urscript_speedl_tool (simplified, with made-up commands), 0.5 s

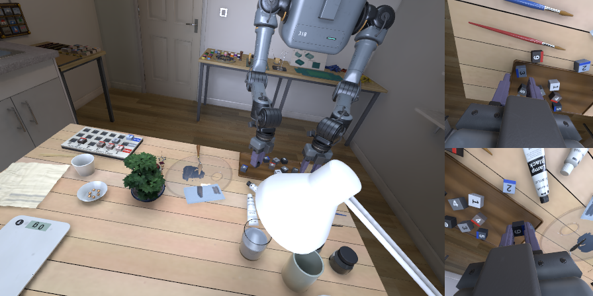R 216 544 663, 0 100 0, -77 0 -63, 24. L 431 545 634, 0 100 0, -100 0 10, 37. Base. Camera 616, 8 59 80, 99 -13 0

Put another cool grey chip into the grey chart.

right: speedl(in_tool([-0.008, 0.009, 0.001, 0.00, 0.00, 0.31]), a=5)
right: rq_move(255)
left: speedl(in_tool([0.005, 0.011, 0.000, 0.00, 0.01, -0.52]), a=5)
left: rq_move(154)
set_base([0.000, 0.000, 0.000])
